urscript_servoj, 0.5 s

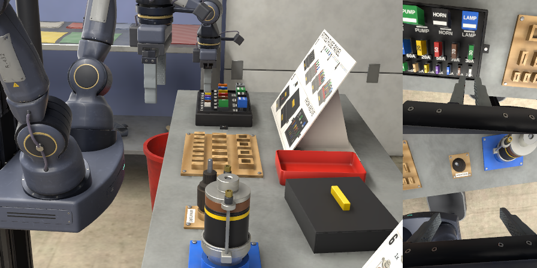R joints -8 -7 -6 88 -21 99 -1, 325 -328 291, 0 0 -100, 0 -100 0, 110. L joints 3 8 1 107 -22 66 10, 388 286 114, 0 0 -100, 5 -100 0, 16. Torso joints 452. Base. Camera 477 -1352 596, -6 93 -36, 100 7 2
servoj([-0.1366, -0.1305, -0.1003, 1.5435, -0.3679, 1.7313, -0.0214]) # right
rq_move(0) # right
servoj([0.0556, 0.1347, 0.0096, 1.8729, -0.3863, 1.1477, 0.1682]) # left
rq_move(218) # left
set_torso([0.452])
set_base([0.000, 0.000, 0.0000])

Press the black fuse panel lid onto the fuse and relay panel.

servoj([-0.1348, -0.1307, -0.1035, 1.5431, -0.3672, 1.7301, -0.0261]) # right
servoj([0.0525, 0.1346, 0.0115, 1.8727, -0.3875, 1.1498, 0.1731]) # left
set_base([0.021, -0.066, -0.0483])
